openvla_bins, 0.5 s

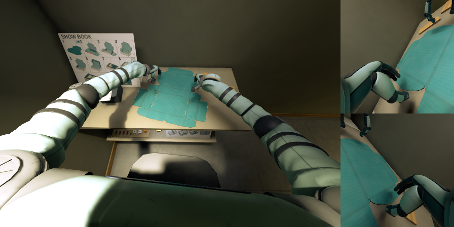R 170 -188 732, -1 26 96, -9 -96 26, 40, tips 12 14 104, 18 66 105, 4 66 106. L -89 -249 767, 14 30 94, -56 81 -18, 40, tips 13 -13 104, 18 -65 105, 3 -66 106. Base. Head 6 56. Camera 602, -1 -47 -88

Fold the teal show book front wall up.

127 142 144 128 128 128 126 128 128 128 128 128 128 128 128 128 127 142 144 128 128 128 127 128 128 128 128 128 128 128 128 128 128 128 128 128 128
